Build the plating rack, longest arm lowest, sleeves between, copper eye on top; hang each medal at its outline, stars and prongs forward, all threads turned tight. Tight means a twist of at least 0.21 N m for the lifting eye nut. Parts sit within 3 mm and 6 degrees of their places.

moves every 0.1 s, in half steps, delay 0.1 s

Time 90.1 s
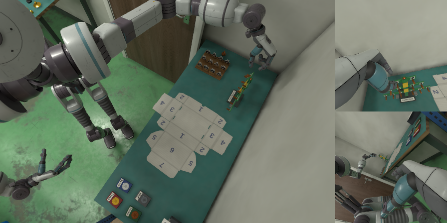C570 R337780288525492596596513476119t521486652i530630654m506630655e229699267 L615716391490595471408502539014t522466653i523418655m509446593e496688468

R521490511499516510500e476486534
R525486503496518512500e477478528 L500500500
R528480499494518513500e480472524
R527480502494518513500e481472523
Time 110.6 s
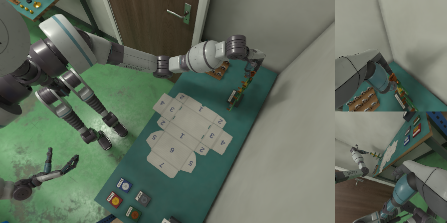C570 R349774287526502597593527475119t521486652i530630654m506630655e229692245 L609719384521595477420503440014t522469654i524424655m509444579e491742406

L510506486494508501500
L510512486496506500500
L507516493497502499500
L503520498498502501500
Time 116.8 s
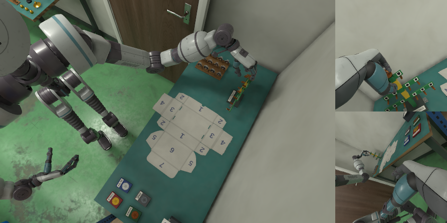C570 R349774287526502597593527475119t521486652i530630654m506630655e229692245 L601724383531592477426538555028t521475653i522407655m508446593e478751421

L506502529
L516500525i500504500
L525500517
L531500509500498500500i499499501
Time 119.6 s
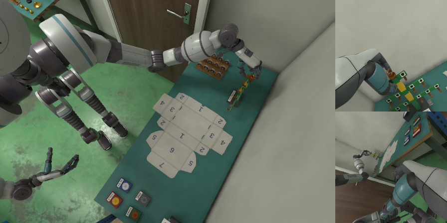C570 R349774287526502597593527475119t521486652i530630654m506630655e229692246 L607725382531592478425538554028t521474653i521406655m508446593e481748421

L472500501i499502500
L474500511i500505500
L479500520i500507499
L488500526i500508499
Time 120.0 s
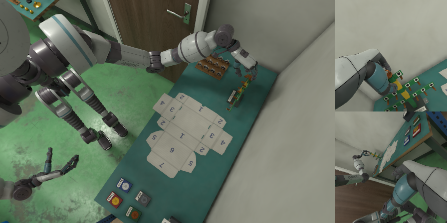C570 R349774287526502597593527475119t521486652i530630654m506630655e229692246 L601724382531592478426538555030t521475653i521403655m508446593e478751421

L499500529i500509499
L509498530i500508499
L519500523i500506499e512490500
L528502515
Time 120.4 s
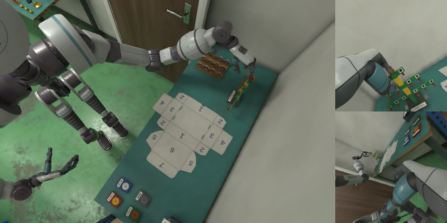C570 R349774287526502597593526475119t521486652i530630654m506630655e229692246 L601724387531592478426538555025t521475653i522413654m508446592e477751424

L530502503
L527502490i499496501
L521502480i498494501
L514502473i498493502
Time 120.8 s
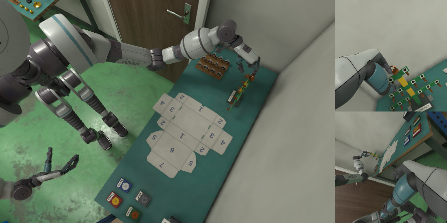C570 R349774287525502597593527475119t521486652i530630654m506630655e229692245 L607724388531592477426538555023t521475653i523416654m508446592e480748423

L505502471i498493501
L493502469i498494501
L482500476
L474500485i499499500
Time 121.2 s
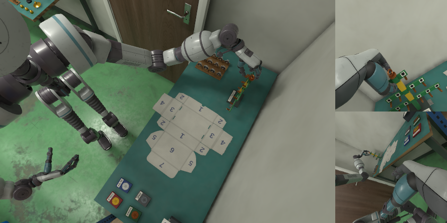C570 R349774287526502597593527475119t521486652i530630654m506630655e229692246 L607725382531592478425538554028t521474653i521407655m508446593e481748421

L470498497i499502499
L472500508i500504499
L480498517i500506499
L486498523i500507499
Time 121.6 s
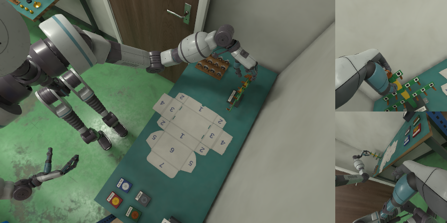C570 R349774287526502597593527475119t521486652i530630654m506630655e229692246 L602725382531592478425538555029t521475653i521404655m508446593e478751421

L496500528i500508499
L505500530
L517500527i500506499
L526502519e515488498
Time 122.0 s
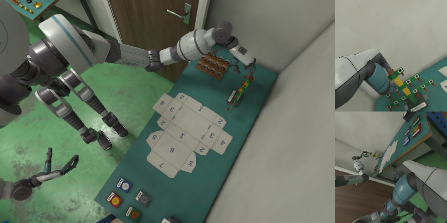C570 R349774287526502597593526475119t521486652i530630654m506630655e229692246 L601725387531592478426538555026t521475653i522412654m508446592e476751424

L530502507
L529502494i499497501
L524502482i498496501
L517500475i498494501
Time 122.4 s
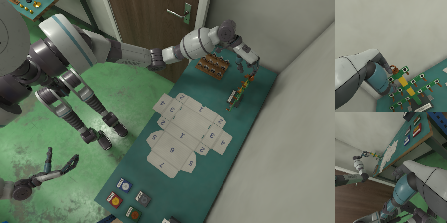C570 R349774287526502597593527475119t521486652i530630654m506630655e229692245 L606725388531592477426538555024t521475653i523416654m508446592e480749423

Li498494501
L505502492i498493501
L507502503
L510500508i499496500
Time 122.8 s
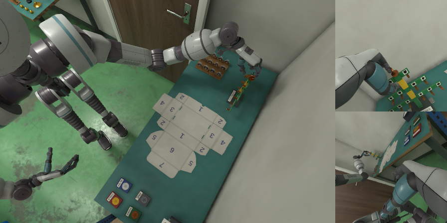C570 R349774287526502597593527475119t521486652i530630654m506630655e229692245 L608725386531592478425538554027t521474653i522410655m508446593e481748422

L510498508i499499500
L505500504i500501500
Li500502500
hold
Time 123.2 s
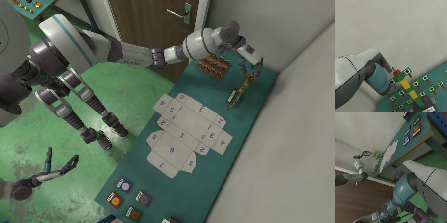C570 R349774287526502597593527475119t521486652i530630654m506630655e229692245 L610725387531592478425538555027t521475653i522408655m508446593e482746422

L499498498
L500488500
L500478500501496502500
L500472496500478507500
L501476490500458512500e506504475
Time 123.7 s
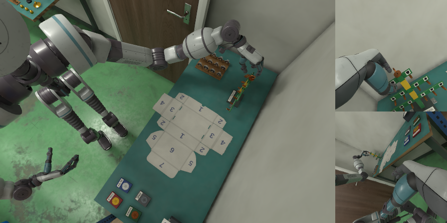C570 R349774287526502597593527475119t521486652i530630654m506630655e229692245 L610723387531593478425538554027t521475653i522409655m508446592e483745423

L502480485500436514500e509506457
L502484480500422519500t500498500i500504500e516500443
L503486479499416522500t500495500i501507500
L503488479499416522500i501507500
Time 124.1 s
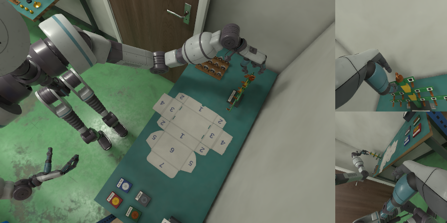C570 R349774287526502597593526475119t521486652i530630654m506630655e229692246 L610719385527596489406528517027t521474653i522409655m508446592e485746415

L503492482501416521500t500496500
L504492483503418520500t500499500i500503499
L505494485503422520500t501496499i501506498m500500499
L503500486502426518500t500498500i500501500m500500501
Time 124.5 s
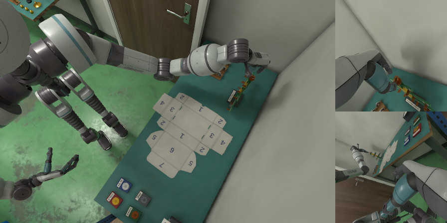C570 R349774287525502597593527475119t521486652i530630654m506630655e229692246 L610717382514599500410513459018t521470653i523416655m508446592e494739399

L503510489501432513500t500498500i500502500m501500500
L502520492501438509500t500496499i500504499m500500498
L502522496501452506500t499500500i500499500m500500501
L501520497502468503500t500501500m500500501
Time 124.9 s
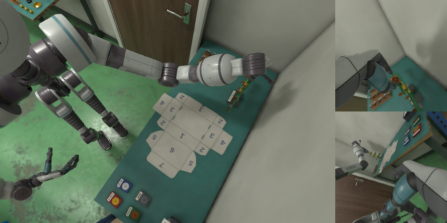C570 R349774287526502597593527475119t521486652i530630654m506630655e229692246 L610719380503600504439505421014t522467653i523420654m509446592e501730385

L500512500503484501500
hold
hold
hold
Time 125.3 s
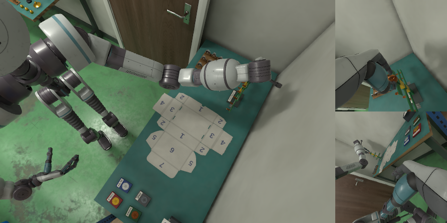C570 R349774287526502597593527475119t521486652i530630654m506630655e229692246 L610722380502600505452505413015t521467653i523418655m509446593e502728382

hold
L499500498499494498500
L497500499497488499500e500498481
L496500500498486501500e501496471
L497500502500488500500t500499500i500501500
